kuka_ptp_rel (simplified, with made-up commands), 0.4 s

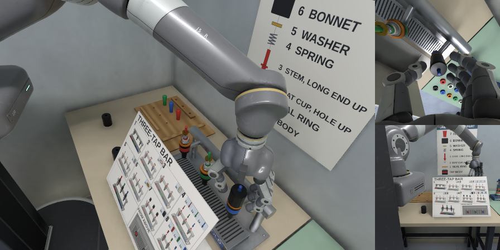R joints 13 57 -23 66 -139 -67 -163, 706 -310 217, 5 -4 -100, 81 -58 7, 52, tips 0 -39 176, 30 36 178, 0 36 178, -30 36 178. Torso joints 886. Camera 473 -584 703, 22 73 -65, 97 -24 6

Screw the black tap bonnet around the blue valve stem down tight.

GRIP(42.8)
SET_thumb({thumb_x 0.0, thumb_y 8.1, thumb_z -0.9})
SET_index({index_x 0.0, index_y -3.8, index_z -0.2})
SET_middle({middle_x 0.0, middle_y -4.2, middle_z 0.1})
SET_ring({ring_x 0.0, ring_y -3.5, ring_z -0.2})
